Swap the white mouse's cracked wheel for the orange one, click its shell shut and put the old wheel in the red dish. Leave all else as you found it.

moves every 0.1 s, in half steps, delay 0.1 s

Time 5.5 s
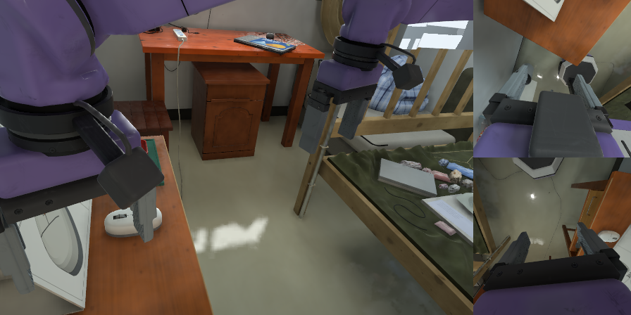C533 R548559355500600500420500439094e629500377 L475563294500600500580500561094e554482286

hold
R496504497496504502500 L505500509500496500500
R493508495490508503500 L513500525500490500500
R484518491482516505500 L526500549500482500500
R477526487472522508500 L540500574500472500500e532506517
R472532486467528511500 L549500592500464500500e530500505
R470534482464530513500 L553500599500460500500e521494489
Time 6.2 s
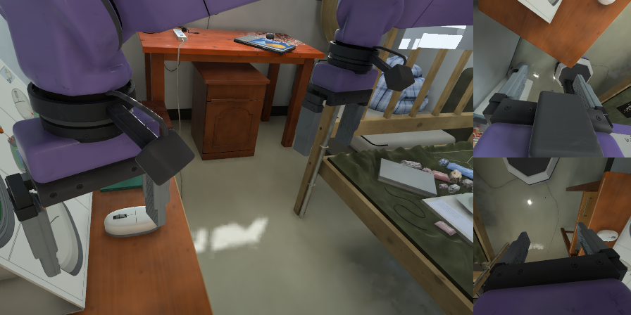C533 R546562354497600492416493446094e629504379 L478563301500600500574500568094e557483288

R470532482464530513500 L553500599500460500500e513492482
R469532480464530510500 L550498593502464499500e505492484
R472526486469526510500 L542498579502470499500e502494490
R478520489477520508500 L532498560502478499500e499496494
R487512493487512505500 L519500535502486499500e498498496
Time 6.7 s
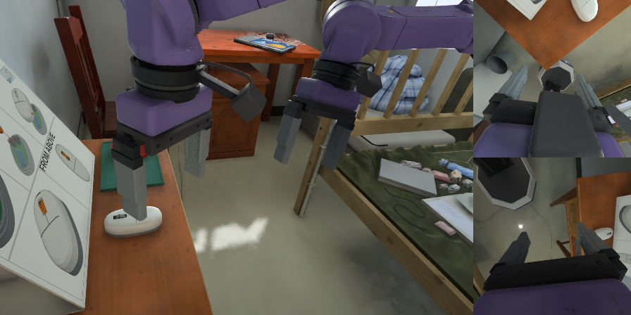C533 R539569350485594468408475470094e629515387 L489563321500600499552501585094e561482287

Le498500496
hold
hold
L500500500500500500500
hold
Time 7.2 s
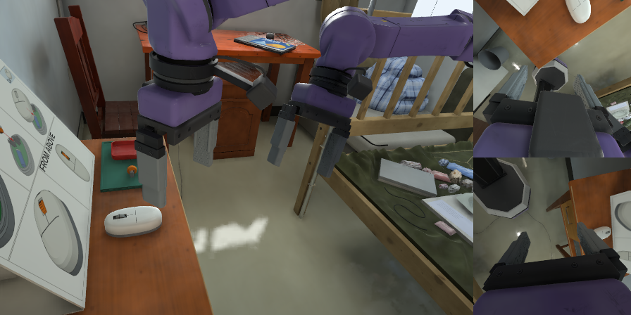C533 R537570349481591464407471476094e630518389 L492563326500600500547500588094e561482286

Le494496494
Le487492484
L500498500
hold
hold
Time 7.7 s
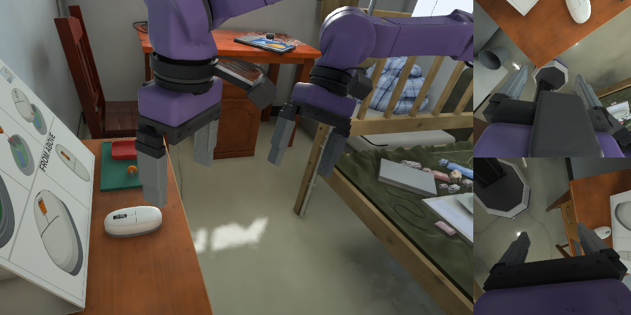C533 R538570349481591464407471476094e630517389 L492564326500600500547500589094e559481284

hold
B501500500
B510500500
B525500500
B542500500
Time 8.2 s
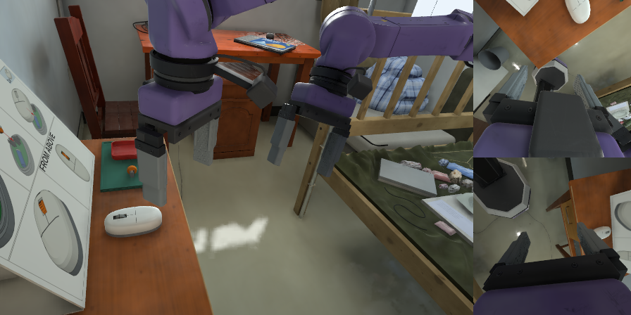C533 R537570350481591464407471476094e629517390 L491563326500600500547500588094e559481285

B554500500
B559500500
B558500500
B550500501
B536500501
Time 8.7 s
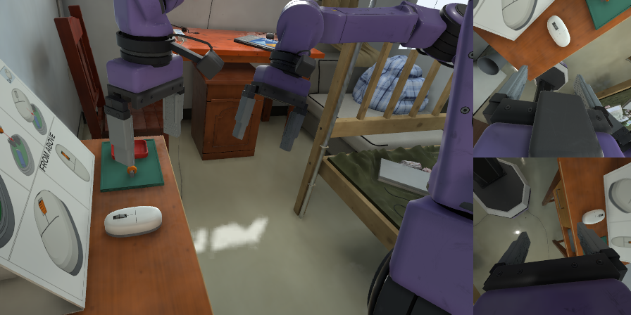C533 R521571370481591464407472477094e614517409 L476564347500600500547500588094e544481305

B518500500
hold
hold
hold
hold
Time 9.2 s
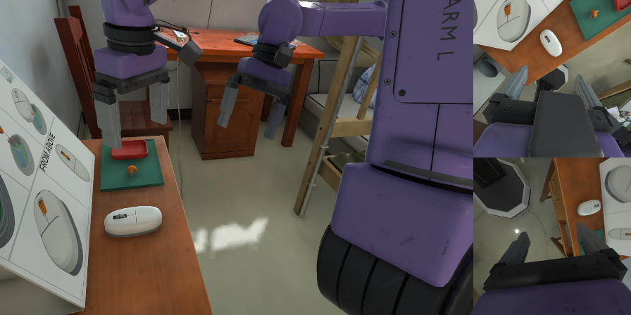C533 R516570377481591464407471476094e608517417 L470563354500600500547500589094e538481312

hold
hold
hold
R498502496496502502500 L501510497500492500500
R494506497492506502500 L497524499500484500500e491502505
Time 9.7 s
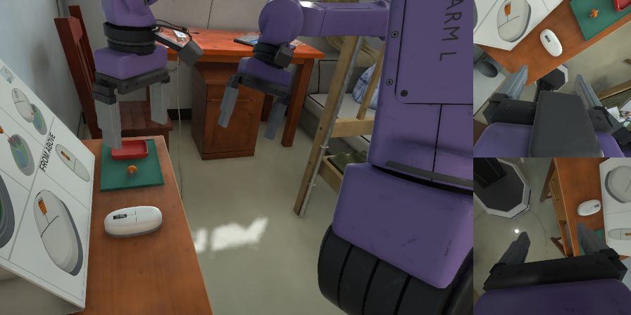C533 R516570377481591464407471476094e608517417 L470563354500600500547500589094e538481312

R483516493482514505500 L494546501500472500500e482506509
R476522490474522507500 L492560502500462500496e472506508
R470526487469528510500 L494570501500454500500e472512520
R467528486465530512496 L494574501500452500500e476516527
R467528486464530513500 L492574502500452500500e471516527
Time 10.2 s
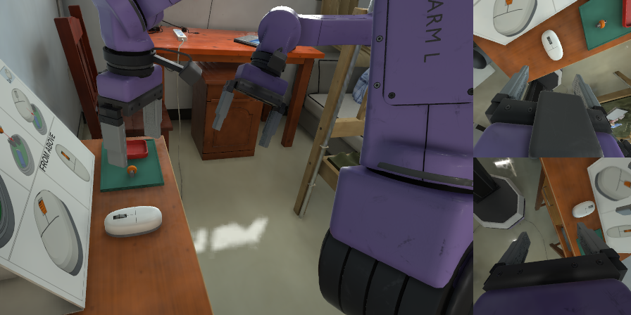C533 R513574376473585455406466491094e609524420 L469573354500600500527500596090e534482314

R467530486463530511497 L492574502501452502496e470518525
R466528487463532511500 L492574502501452502500
R466528487463532511500 L493574499501452502500
R467526488464532513500 L493572499500452500500e471526531
R468528490464530513500 L494566501500456500500e467522522
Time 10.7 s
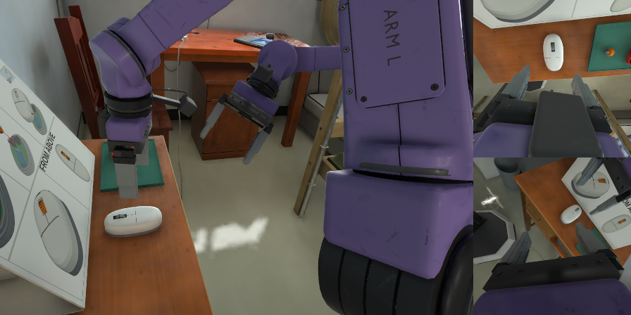C533 R505580372455568442411460522089e611537424 L467589354500600500491500600086e528486321

R467528488464530513497 L494550501500466500500e471516513
R465528489464530513500 L496532500501478502497
R467528488464532513500 L497516499501490502497
R468526492464532513500 L500506500500496500497
R468526492464532513500 L500500500500500500497
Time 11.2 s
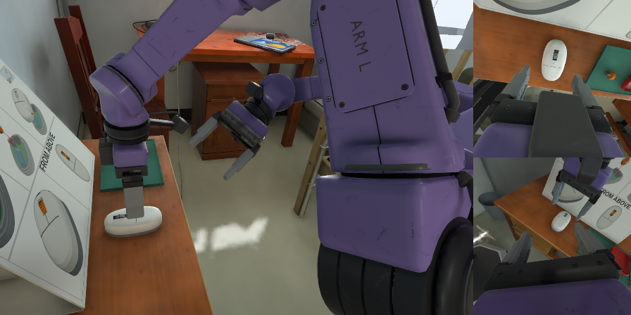C533 R498586370436547439423463552086e613551426 L466599354500600500467500595086e523490324

R467526493463530511497 L500500500500500500497
R467528493463530511500 L500500500500500500497
R468528495463530511500
R468528495465532512500
R468528495465532512500
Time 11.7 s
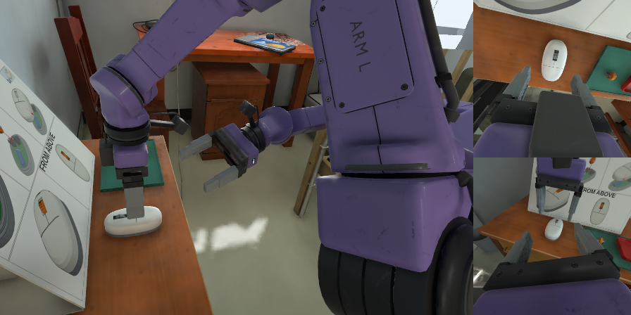C533 R491592369420525445440476576083e614567423 L466600354500600500467500594083e523490325

R469528494465532512500
R470528495465530512497
R476526497469526510500
R478520498475522509500
R487512498483516507500
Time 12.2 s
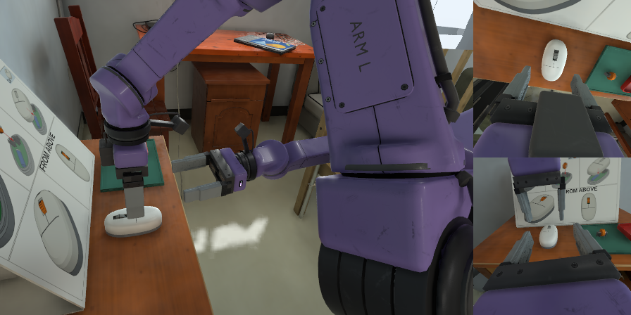C533 R484598368408506461461494592080e614587414 L466600354500600500467500594083e523490325

R493506499
R497502499496504502500
hold
hold
R500500500
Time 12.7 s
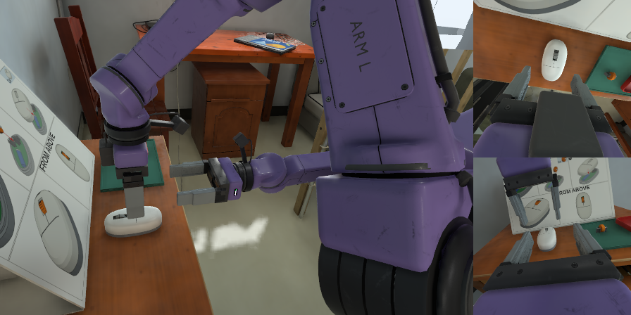C533 R482599368405500468468500595080e615594408 L466600354500600500467500594083e523490325

hold
L500502500
L500516500
L500534500500500500497
L498552501
L498560501
L498556501
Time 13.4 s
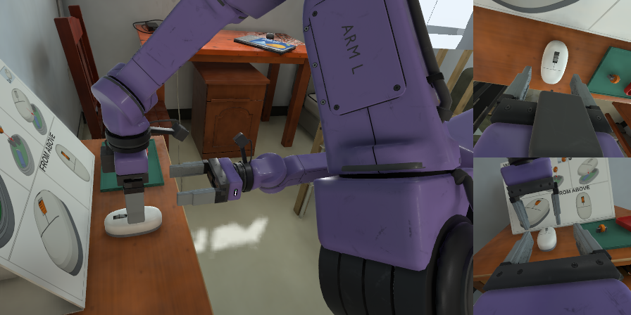C533 R482599368405500468468500595080e615594408 L466604354500600500467500594080e521492326

L498546501501502502500
L500528500
L500512500501502502497
L502502499500500500500
L500500500500500500460
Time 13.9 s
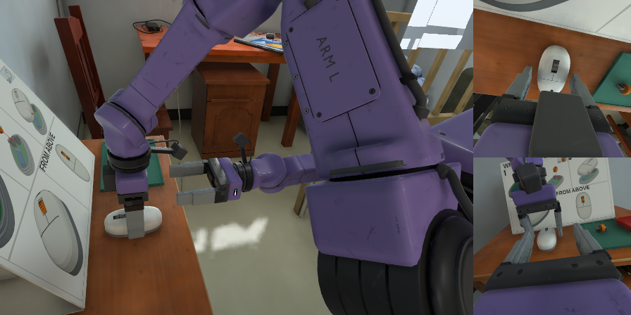C533 R482599368405500468468500595080e615594408 L466613354500600500468500595077e517496329

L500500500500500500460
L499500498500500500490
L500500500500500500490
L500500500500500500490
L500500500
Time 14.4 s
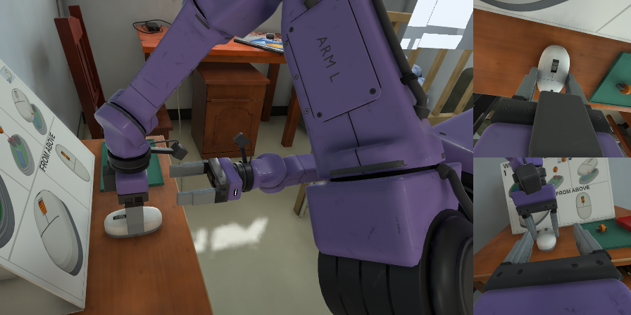C533 R482599368405500468468500595080e615594408 L466613354500600500468500595057e516496329

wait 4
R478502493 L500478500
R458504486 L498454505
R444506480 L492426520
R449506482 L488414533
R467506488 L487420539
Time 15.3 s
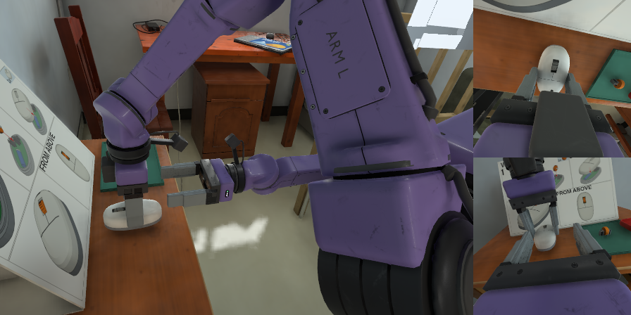C533 R476600366406500467467500594080e610595404 L465607355499600500468500595058e519493327

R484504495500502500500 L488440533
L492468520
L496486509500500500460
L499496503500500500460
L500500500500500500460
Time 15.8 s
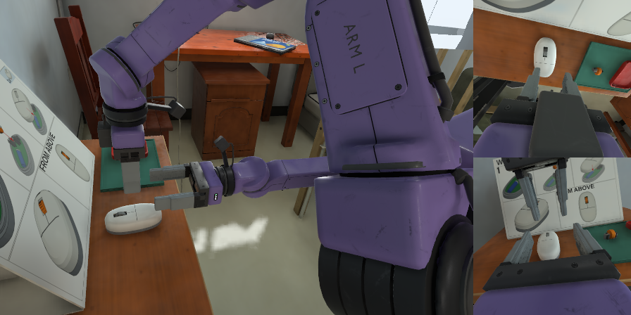C533 R472601364405500468468500595080e606596401 L463595361500600500468500595047e522491326

L500500500500500500537
hold
hold
hold
hold
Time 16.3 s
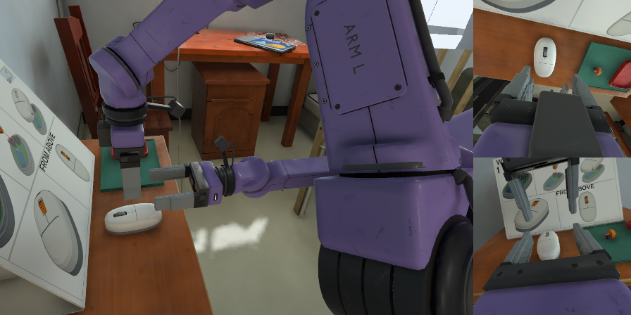C533 R472601364405500468468500595080e606596401 L463595361499600500468500595084e522491326

hold
R520500508 L504520491500498500500
R540500515 L508542482500494500500
R552500522 L511570474500492500497
R549500519 L511580474500492500500
R532500513 L508578480500494500497
L503564489
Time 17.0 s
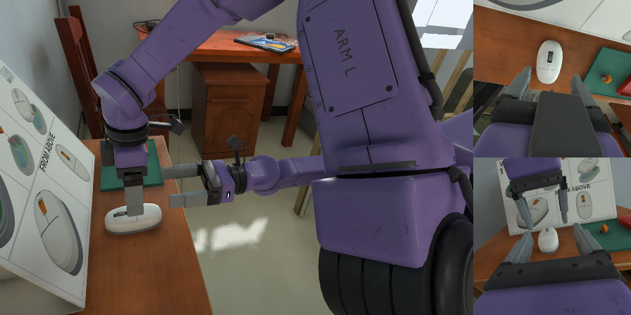C533 R479601367405500468468500595080e613595406 L465605358500600500464500593081e519494328

L503540496
hold
hold
L500498500500500500460
L500500500500500500460
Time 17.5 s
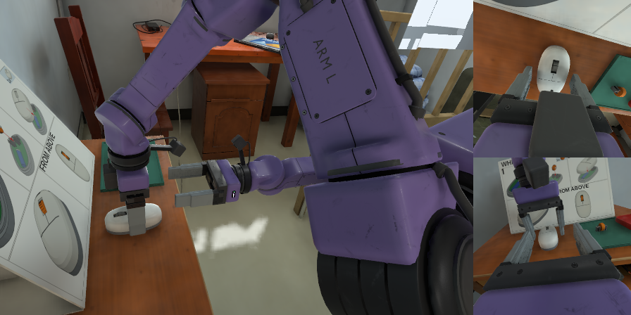C533 R481601368405500468468500595080e615596406 L465613357500600500463500593078e516497330

L500500500500500500490
L500500500500500500490
L500500500500500500490
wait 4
R481500494 L500478500
R461500487 L497456504500502500500
R447498481 L494426514500504500500
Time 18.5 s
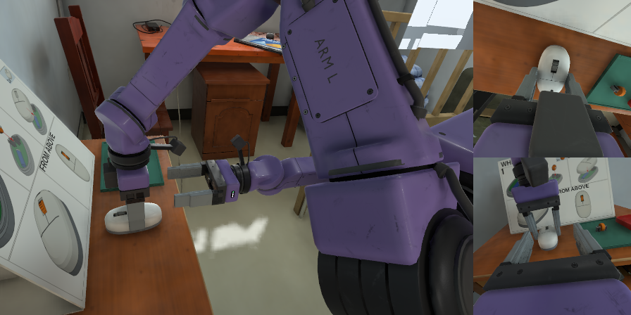C533 R480601368405500468468500595080e614596406 L465612357500600500463500593057e516497330

R451500481 L490414524500508500500
R468500487 L488420529500508500500
L491438525500506500500
L494466514
hold
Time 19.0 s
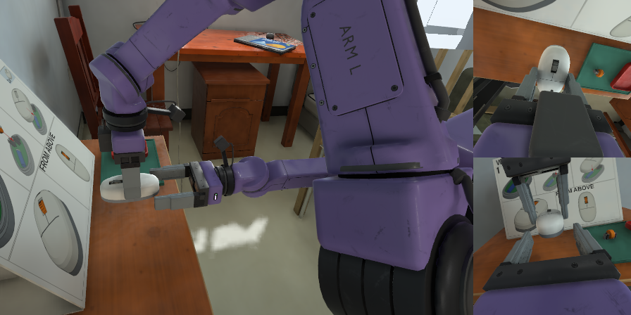C533 R472601365405500468468500595080e606597400 L463596361500600500467500594057e521492326

L498496501
R498500501
hold
hold
R483500493
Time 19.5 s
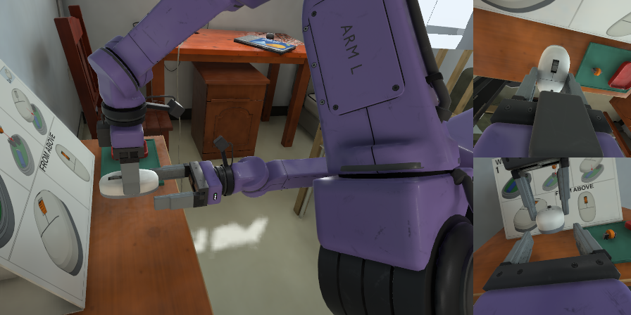C533 R472601365405500468468500595080e606596400 L463595362500600500467500595057e521491326

R463500486
R439500478
R428500475 L500500500
R433500477500500500500
R447500481
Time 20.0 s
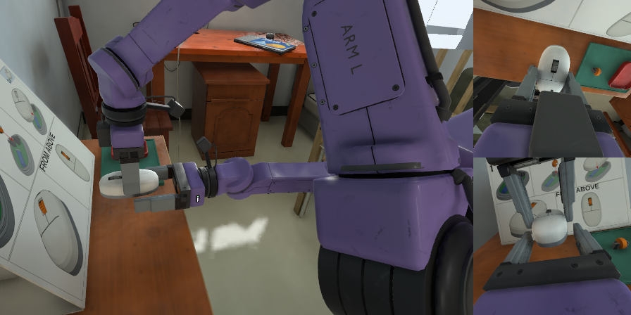C533 R462601361405500468468500595080e598597392 L463595362500600500467500595057e521491326

R468500490
R485500497500500500500
hold
hold
hold
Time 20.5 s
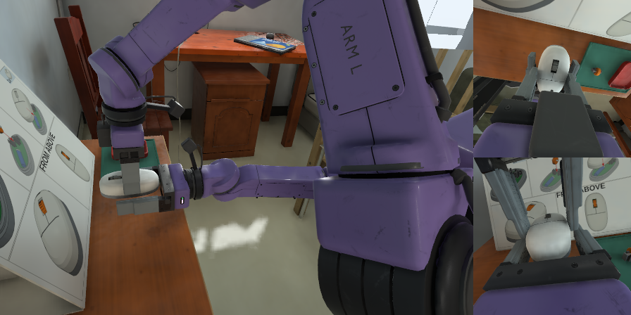C533 R456601360405500467467500595080e592597384 L463595362500600500467500595057e521491326

R500498500500500500460
R500498500500500500460
R500498500500500500460
R500500500500500500490
R500500500500500500490
R500500500500500500490
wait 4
L502490499
L502480499
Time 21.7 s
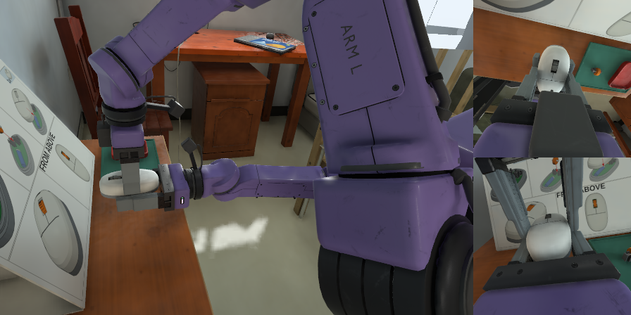C533 R456601360405500467467500595061e592597384 L463595362500600500467500595057e521491326

L502472499
L502464499
L502450492
L508436477
L519448442e539466459
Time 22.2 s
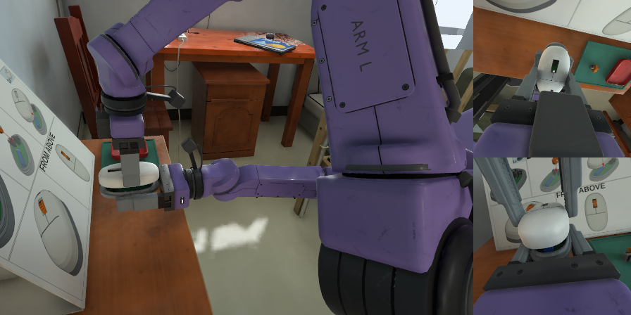C533 R456601360405500467467500595061e592597384 L463590362500600500467500595057e523489324

L532474408e544462451
R502498499e501496506 L542500383e544464447
Re501496506 L542514380
L536546401
L526578430
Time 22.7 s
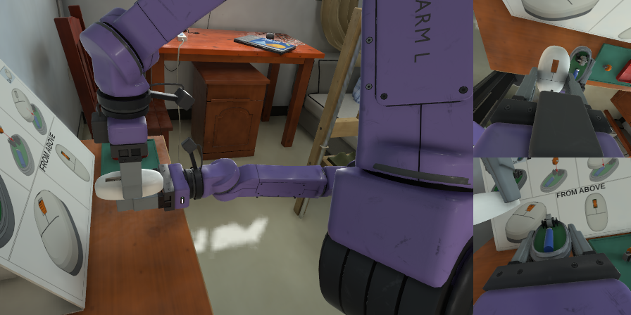C533 R456601360405500467467500595061e592596385 L469584343499600501467499595057e532481313

L515610460
L505622484
L502620495
L502604499
L502574499
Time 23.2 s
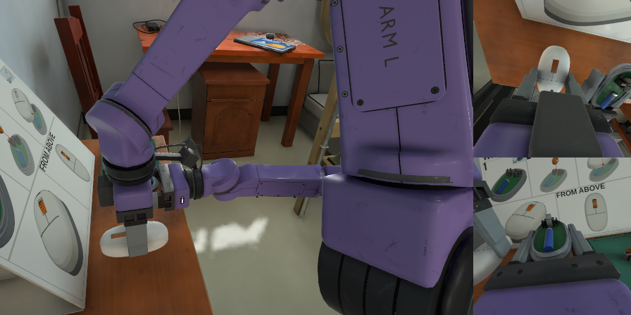C533 R456601360405500467467500595061e592596385 L473605334500600500467501594057e522485316

L501544502
L498520501
L501508502500500500521
hold
hold
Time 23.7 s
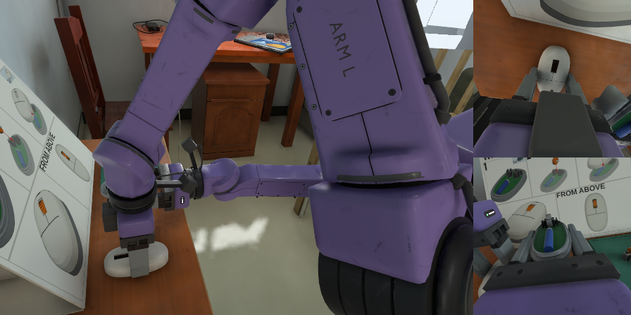C533 R456601360405500467467500595061e592596385 L473615334500600500467500595066e515489319

hold
L500498500
hold
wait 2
L500476500
L500448500
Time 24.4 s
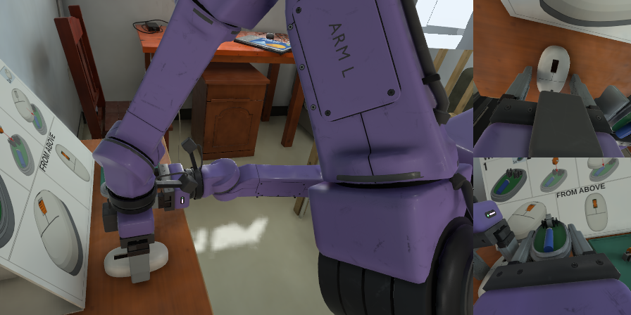C533 R456601360405500467467500595061e592596385 L473616334500600500467500595078e515489319

L500410500
L500384500500500500497
L497370506
L488374520500500500477
L468408551
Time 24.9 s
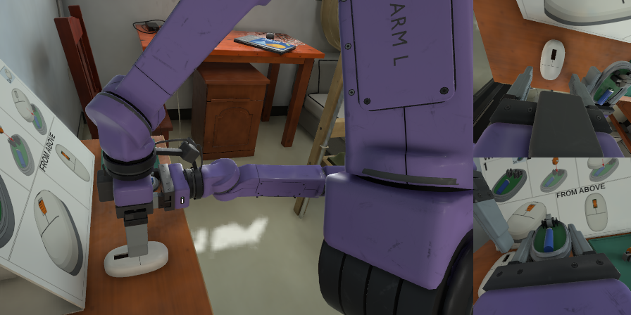C533 R456601360405500467467500595061e592596385 L473597334500600500467500595075e527482313

L445448584499500498479
L430484607499500498500
L429500613499500498491
L443504592
L461502566
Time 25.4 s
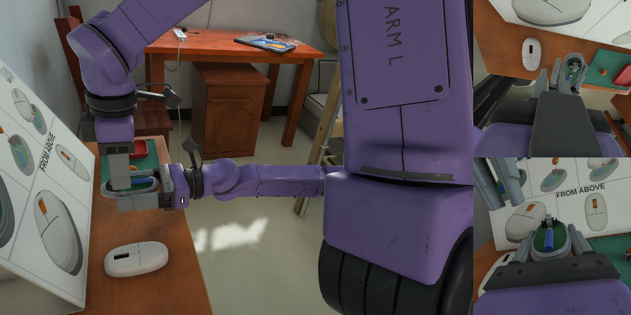C533 R456601360405500467467500595061e592596385 L462585351500600499467501595022e525485318

L480502535e484520522
L491500516
hold
hold
hold
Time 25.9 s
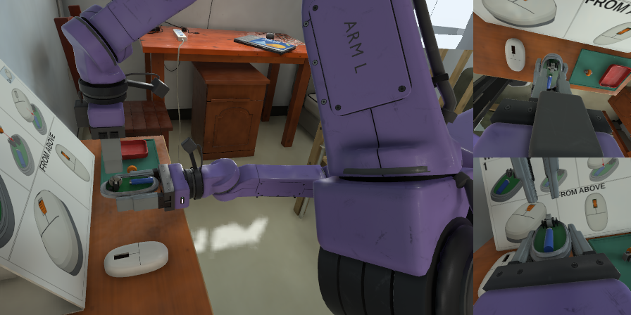C533 R456601360405500467467500595061e592596385 L457586360500600500467500595022e520490323

L500514500
L500528500
L500540500
L500538500501500502500
L500526500
hold
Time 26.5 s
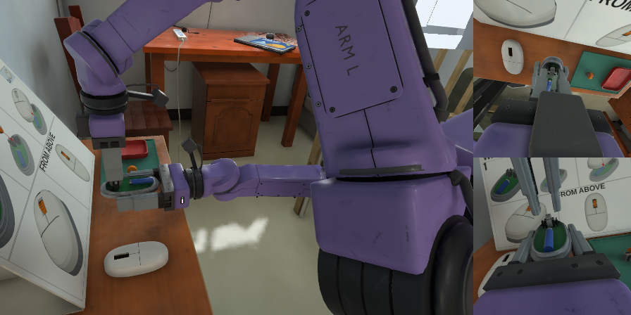C533 R456601360405500467467500595061e592596385 L456591360500600500467500595022e518491324

hold
hold
L500500500500500500485
hold
hold
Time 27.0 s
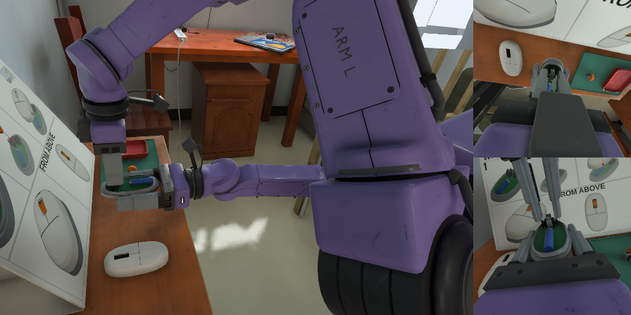C533 R456601360405500467467500595061e592596385 L456593360499600500467500595007e518492325

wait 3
L502494499
L502486499
L502472499
L499462503
L496460522505500502500
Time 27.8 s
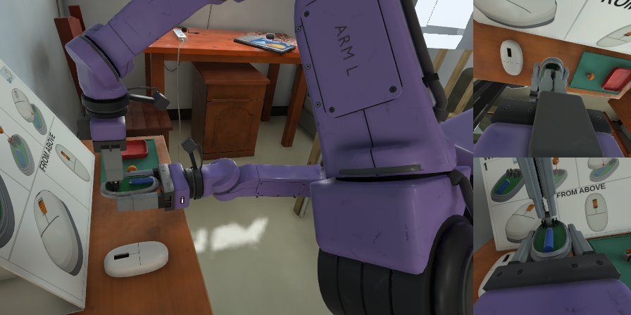C533 R456601360405500467467500595061e592596385 L457591360499600500467500595007e519491324

L491466548514500504500
L486490584523500508500
L477510614532500513500
L474526634537500514500
L472530642540500515500
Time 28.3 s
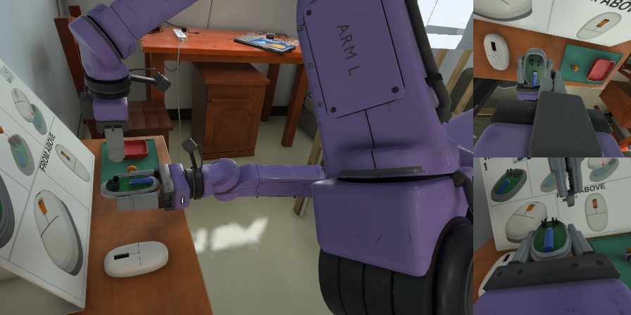C533 R456601359405500467467500595061e592596385 L454586371495599511468488594007e518491324

L473534639540500515500
L473538637538500516500
L477546630529500512500
L478552620
L482548598
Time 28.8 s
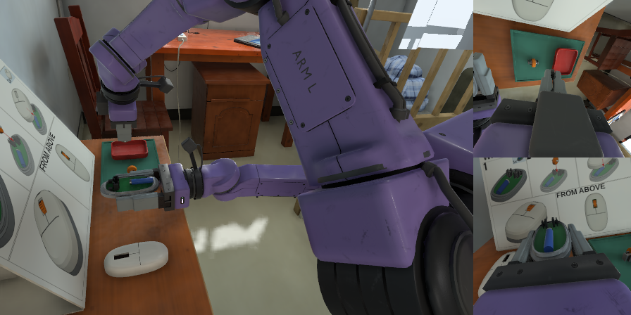C533 R456601360405500467467500595061e592596385 L449593401486592536470461587007e510502331

L488540570
L494524540
hold
hold
hold
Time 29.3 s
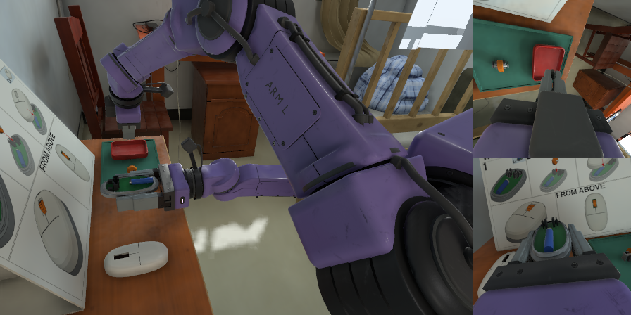C533 R456601360405500467467500595061e592596385 L446601415485591539471458586007e507515339

hold
L497518499
L497538499
L497554499
L497552499
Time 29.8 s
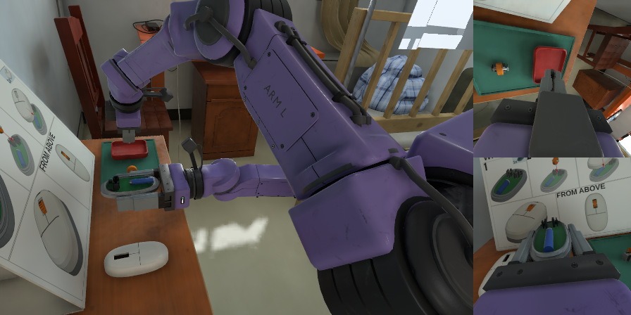C533 R456601360405500467467500595061e592596385 L446605415485591539471458586007e506516339

L500534500
L502516499500500500515
hold
hold
hold
